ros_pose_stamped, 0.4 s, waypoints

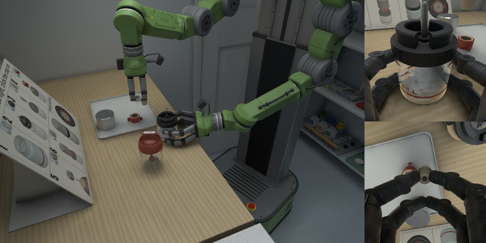R 544 -145 122, 0 -1 -100, 52 85 -1, 8, tips 19 -12 145, 18 12 145, -18 5 143, -18 -5 143. L 511 -37 30, 75 -64 -14, -65 -76 0, 57, tips 18 35 145, 18 -39 147, -18 -39 147, -18 35 145. Base. Camera 962 533 571, -55 -61 -58, -74 68 -1
right_pose: {position: {x: 0.5440, y: -0.1448, z: 0.1217}, orientation: {x: 0.272, y: 0.962, z: -0.004, w: 0.002}}
right_gripper: {position: 0.0078}
right_thumb: {thumb_x: 0.0187, thumb_y: -0.0122, thumb_z: 0.1455}
right_index: {index_x: 0.0184, index_y: 0.0116, index_z: 0.1447}
right_middle: {middle_x: -0.0184, middle_y: 0.0053, middle_z: 0.1429}
right_ring: {ring_x: -0.0184, ring_y: -0.0051, ring_z: 0.1430}
left_pose: {position: {x: 0.5114, y: -0.0370, z: 0.0303}, orientation: {x: 0.708, y: -0.261, z: 0.616, w: 0.226}}
left_gripper: {position: 0.0572}
left_thumb: {thumb_x: 0.0182, thumb_y: 0.0346, thumb_z: 0.1453}
left_index: {index_x: 0.0184, index_y: -0.0386, index_z: 0.1468}
left_middle: {middle_x: -0.0184, middle_y: -0.0390, middle_z: 0.1466}
left_ring: {ring_x: -0.0184, ring_y: 0.0352, ring_z: 0.1452}
base: {forward: 0.0000, left: 0.0000, turn_left: 0.000}

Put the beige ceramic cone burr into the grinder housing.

right_pose: {position: {x: 0.5444, y: -0.0569, z: 0.1523}, orientation: {x: 0.015, y: 1.000, z: -0.003, w: 0.001}}
right_gripper: {position: 0.0000}
right_thumb: {thumb_x: 0.0188, thumb_y: 0.0018, thumb_z: 0.1395}
right_index: {index_x: 0.0184, index_y: -0.0082, index_z: 0.1359}
right_middle: {middle_x: -0.0184, middle_y: -0.0077, middle_z: 0.1360}
right_ring: {ring_x: -0.0184, ring_y: 0.0088, ring_z: 0.1361}
left_pose: {position: {x: 0.5114, y: -0.0371, z: 0.0297}, orientation: {x: 0.708, y: -0.261, z: 0.616, w: 0.227}}
left_gripper: {position: 0.0425}
left_thumb: {thumb_x: 0.0182, thumb_y: 0.0034, thumb_z: 0.1351}
left_index: {index_x: 0.0184, index_y: 0.0076, index_z: 0.1289}
left_middle: {middle_x: -0.0184, middle_y: 0.0084, middle_z: 0.1285}
left_ring: {ring_x: -0.0184, ring_y: -0.0086, ring_z: 0.1282}
base: {forward: 0.0000, left: 0.0001, turn_left: 0.000}
